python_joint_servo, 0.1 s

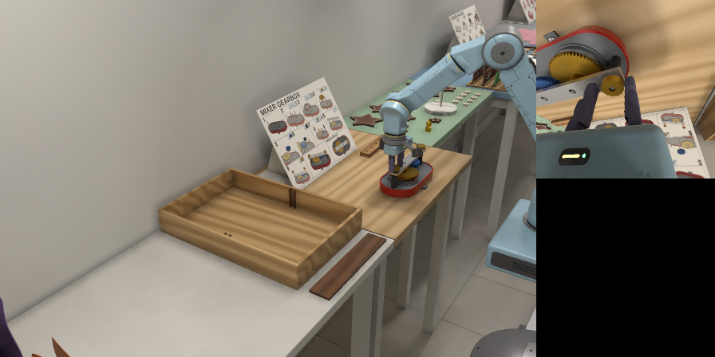R joints -25 27 -8 107 -9 54 5, 510 157 955, 0 0 -100, 9 100 0, 40. Torso joints 488. Base. Camera -121 1568 1702, 56 -70 -46, -79 -61 -4
arm.servo_j([-0.445, 0.473, -0.144, 1.871, -0.159, 0.941, 0.095])
arm.gripper.move(0.040)
torso.move(0.488)
base.move(0.000, 0.000, 0.000)

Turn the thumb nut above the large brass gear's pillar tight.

arm.servo_j([-0.355, 0.454, -0.018, 1.899, -0.234, 0.923, -0.293])
